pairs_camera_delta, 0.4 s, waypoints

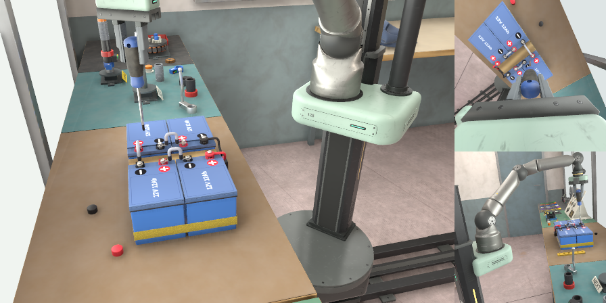R -185 -189 791, 0 87 50, -95 -16 28, 31. Camera 1312, -1 -87 -50

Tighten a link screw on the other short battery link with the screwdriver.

position x=+18 y=-1 z=+4 rotation rx=-0.3 ry=-42.1 rz=-24.7 grip=-30
